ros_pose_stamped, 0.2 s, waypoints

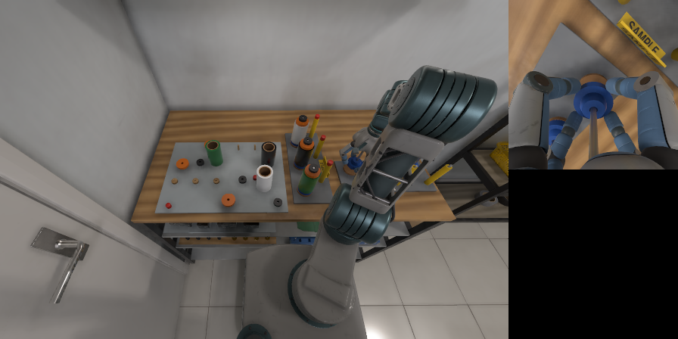R 495 -212 67, 0 0 -100, 100 -7 0, 55, tips 0 -36 157, 37 0 157, 0 37 158, -37 0 157. Base. Head 2 55. Camera 12 165 686, 57 2 -82, 3 -100 0
pose: {position: {x: 0.4951, y: -0.2124, z: 0.0675}, orientation: {x: 0.731, y: 0.682, z: -0.001, w: 0.000}}
gripper: {position: 0.0545}
thumb: {thumb_x: 0.0000, thumb_y: -0.0364, thumb_z: 0.1571}
index: {index_x: 0.0367, index_y: 0.0000, index_z: 0.1572}
middle: {middle_x: 0.0000, middle_y: 0.0371, middle_z: 0.1576}
ring: {ring_x: -0.0368, ring_y: 0.0000, ring_z: 0.1573}
base: {forward: 0.0000, left: 0.0000, turn_left: 0.000}
head: {pan: 0.033, tilt: 0.960}

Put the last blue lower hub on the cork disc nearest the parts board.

pose: {position: {x: 0.4950, y: -0.2084, z: 0.0864}, orientation: {x: 0.729, y: 0.685, z: 0.001, w: -0.001}}
gripper: {position: 0.0780}
thumb: {thumb_x: 0.0000, thumb_y: -0.0494, thumb_z: 0.1571}
index: {index_x: 0.0498, index_y: 0.0000, index_z: 0.1572}
middle: {middle_x: 0.0000, middle_y: 0.0511, middle_z: 0.1576}
ring: {ring_x: -0.0508, ring_y: 0.0000, ring_z: 0.1574}
base: {forward: -0.0002, left: 0.0000, turn_left: 0.000}
